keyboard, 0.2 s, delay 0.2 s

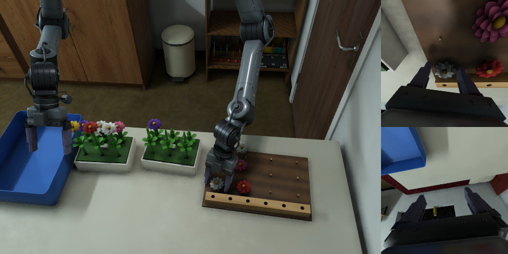R -446 746 574, -7 82 -57, 99 0 -12, 94. L 43 995 593, -16 94 -30, 89 0 -46, 63. Base. Camera 1787, -4 76 65, 100 5 0

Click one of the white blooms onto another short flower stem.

L> w1 x28
